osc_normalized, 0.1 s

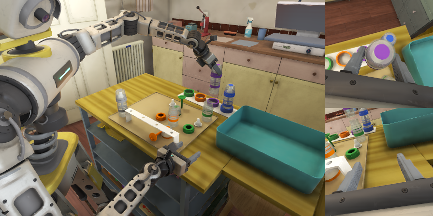R 463 58 61, 72 67 -19, 69 -73 0, 72. L 654 417 235, 62 15 -77, 23 -97 0, 55. Base. Camera 337 -503 603, 4 85 -53, 100 -6 -2

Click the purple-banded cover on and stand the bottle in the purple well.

[0.000, 0.000, 0.000, 0.000, 0.000, 0.000, -0.32, 0.034, 0.081, -0.078, -0.002, 0.002, 0.106, 0.18, 0.000, 0.000, 0.000]
